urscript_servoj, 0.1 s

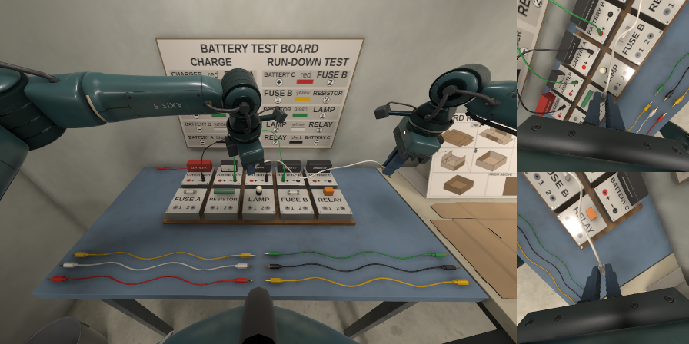R joints 106 65 -93 99 -85 92 -35, 482 -344 197, 16 3 -99, 92 -35 14, 10. L joints 109 20 -96 98 -89 83 4, 483 23 196, 30 -3 -95, -92 -29 -28, 11. Torso joints 350. Base. Head 0 38. Camera 115 0 470, 79 0 -62, 0 -100 0
servoj([1.8523, 1.1334, -1.6230, 1.7257, -1.4873, 1.5974, -0.6147]) # right
rq_move(231) # right
servoj([1.8948, 0.3539, -1.6730, 1.7097, -1.5570, 1.4406, 0.0736]) # left
rq_move(230) # left
set_torso([0.350])
set_base([0.000, 0.000, 0.0000])
set_head([0.0015, 0.6643])

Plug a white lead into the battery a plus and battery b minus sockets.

servoj([1.8454, 1.0813, -1.6298, 1.7093, -1.4265, 1.4638, -0.5213]) # right
rq_move(255) # right
servoj([1.8628, 0.4672, -1.6545, 1.7463, -1.6097, 1.3367, 0.1260]) # left
rq_move(254) # left
set_head([0.0009, 0.6620])
